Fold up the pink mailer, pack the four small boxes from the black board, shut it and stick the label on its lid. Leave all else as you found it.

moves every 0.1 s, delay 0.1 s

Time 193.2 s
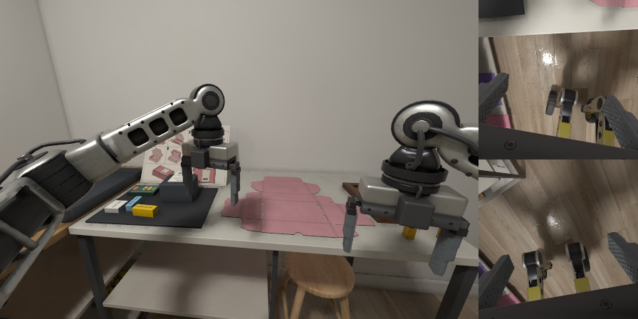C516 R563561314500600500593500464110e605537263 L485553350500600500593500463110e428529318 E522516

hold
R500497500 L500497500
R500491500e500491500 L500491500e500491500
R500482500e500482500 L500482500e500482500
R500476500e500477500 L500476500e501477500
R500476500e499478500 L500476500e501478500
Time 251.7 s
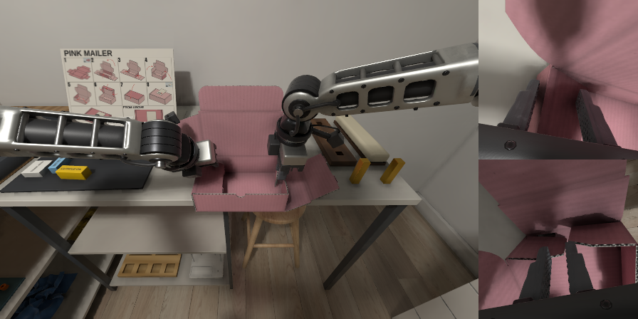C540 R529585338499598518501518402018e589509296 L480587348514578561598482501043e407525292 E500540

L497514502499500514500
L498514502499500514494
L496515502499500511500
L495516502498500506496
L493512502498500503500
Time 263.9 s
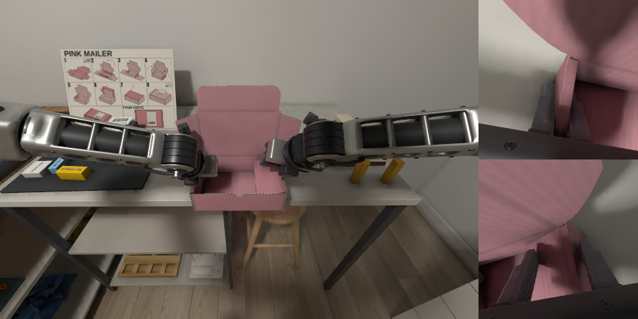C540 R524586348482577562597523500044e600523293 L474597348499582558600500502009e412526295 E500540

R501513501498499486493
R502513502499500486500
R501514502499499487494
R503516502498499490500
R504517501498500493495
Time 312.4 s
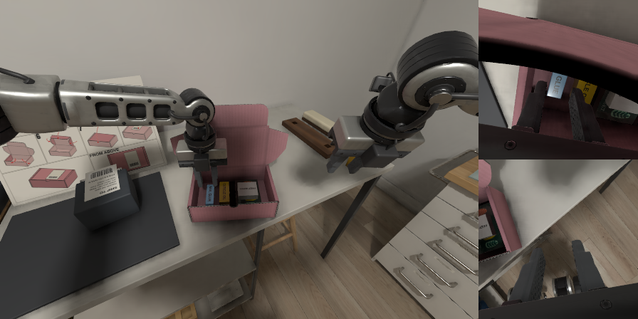C540 R550566324501595531599503488032e613516280 L480588336500600500599500514028e419518297 E500540

R456502522492535508508 L485468491498469499512e484479488
R462500521492535508500 L484472490498466498500
R469498522491534508500 L482474492498465498500
R482492527491534508500 L482475497498465498500
R494486530492534508500 L484476503498465498500
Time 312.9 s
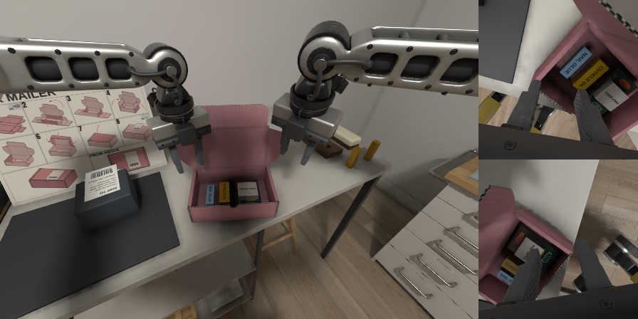C540 R530566335502599513571508430040e592514296 L471572332504600498576498565040e410510290 E500540

R502484529492534508500 L486477512497465499500
R504485528492534508500 L487479520497465499500e503489497
R501489534493531507500 L490483522498466498500
R497493541494526506500 L492487522499467498500
R497497529496516503500 L494491531499469499500
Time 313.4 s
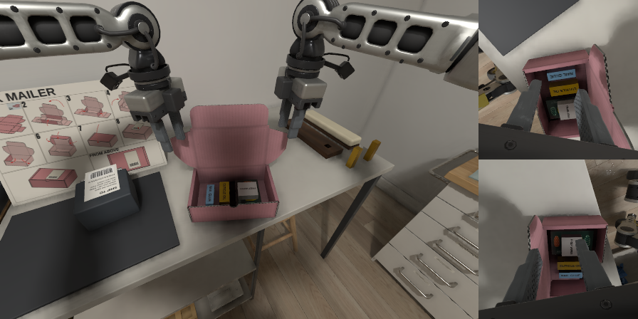C540 R530559353492600499517501402040e580514301 L464560340509600499521500598040e410505288 E500540

R499500512 L497494540499472499500
L500497529499482499500
hold
hold
L500500500
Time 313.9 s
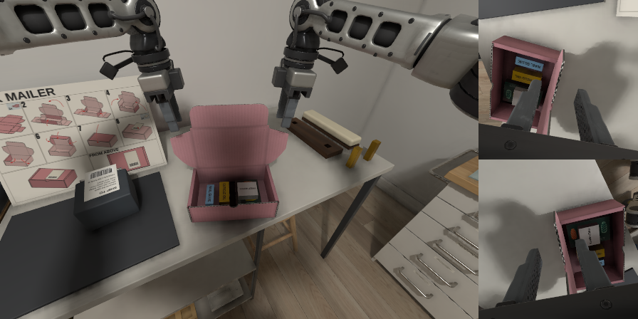C540 R529558358490599498508498400040e577514302 L463558352511599500487502599040e417506292 E500540

hold
hold
L501500500
R501500499
hold
hold
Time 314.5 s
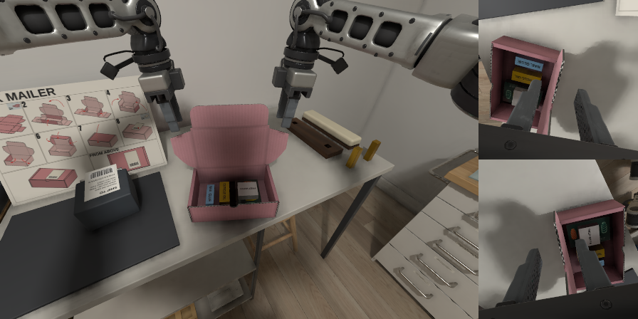C540 R530558358490599498508499400040e577514302 L463558352511599500488501599040e417506293 E500540

hold
R498514500499503500500 L501515500499498500500
R496528499499506500490e502510502 L502529500499497500490
R495534499499505500500e503511501 L502534500499498500500
R496529499500502500461 L503528500500499500471
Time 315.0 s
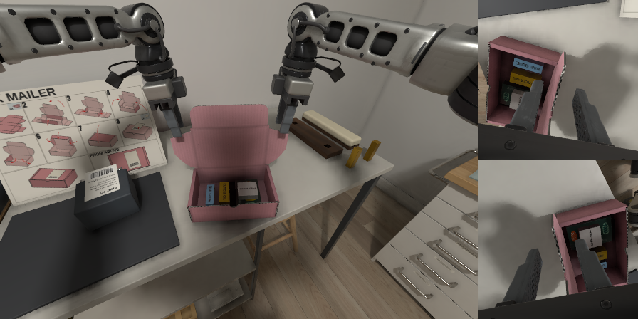C540 R528566357490599497503498400030e578518302 L464566352511599499485502599030e416510294 E500540

R498518499 L502517499
L501507500
L501507501499500500500
R500507499500499500500 L501507500500500500500
R501508494508499500500 L501508494508501501500
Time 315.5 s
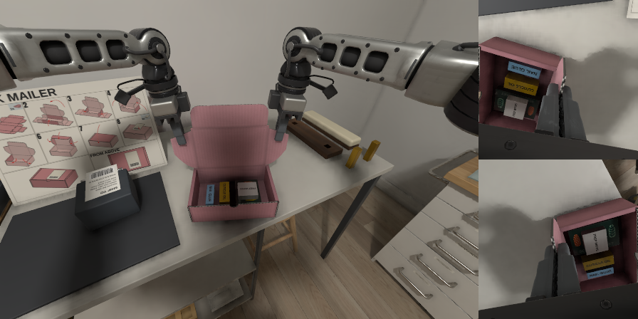C540 R528571358490599498502499400002e579519303 L464570352511599500485501599002e416511294 E500540

R501509488517498501500 L501509488517501502500e475488482
R502510483522498501500 L501510484522502503500
R502513481526498501500 L501513482525502503500
R503515480529498501500 L501515481528503504500
R503517480529498500500 L501517480529503504500
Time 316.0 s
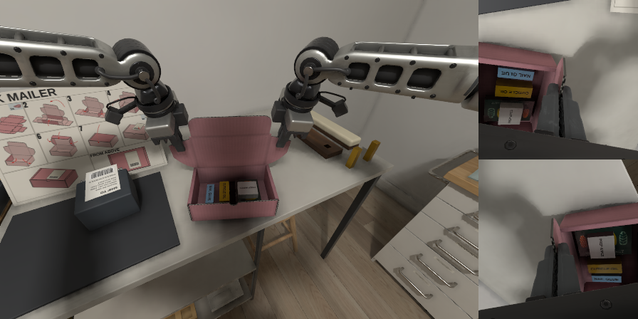C540 R528572350487592536504537407002e599517293 L465572345507592538488463592002e403505283 E500540

R503518482527498500500e519507487 L501518482527502504500
R502517485524498500500 L500517485523502504500
R501513489516498500500 L500513490516501502500
R501513491507498501534 L500513492507501500534
R501521486496496503500 L501521486497503497500
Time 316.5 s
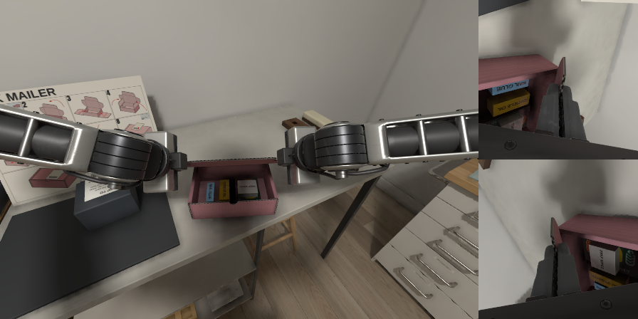C540 R529578342484568572505573432002e607523288 L466578337505568574494427568002e399511283 E500540

R502529480488495504500 L501529480489505495500e485521493
R502528482486497502500 L501527482487504495500
R501526487487499500500 L500525487487501498500
R501524492488500499500e496502504 L500523492488500499500
R502516497492500499500e497498503 L499516496491500500500
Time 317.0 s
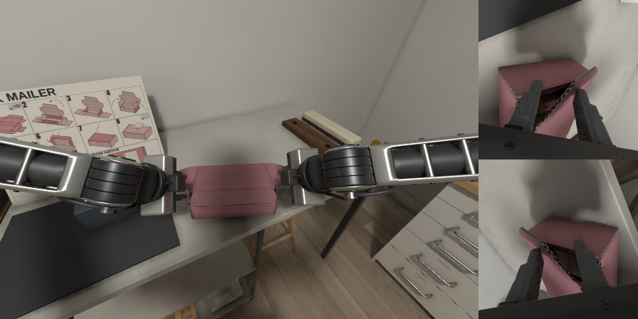C540 R529591333477579557506560420037e609527287 L467591329513579560494440580037e396518282 E500540

R502497502499500499500 L499496502499500500500
R502483507505501499500 L497483507505499501500
R500474514509501500500 L498473514509499501500
R499473518511501500487 L499473517511499502487
R499477522511503497500 L499477522511497504500e510491506
